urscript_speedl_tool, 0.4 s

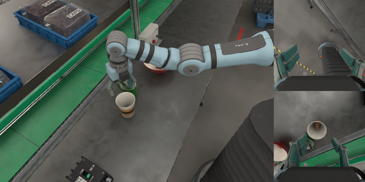R -108 546 482, -9 99 9, -86 -4 -50, 75. L 44 567 -126, 0 100 0, -26 0 96, 120. Camera 746, -6 76 64, 100 8 0

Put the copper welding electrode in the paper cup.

speedl(in_tool([0.000, -0.003, -0.018, 0.00, 0.00, 0.00]), a=5) # right
rq_move(64) # right
speedl(in_tool([0.000, 0.000, 0.000, 0.00, 0.00, 0.00]), a=5) # left
rq_move(0) # left
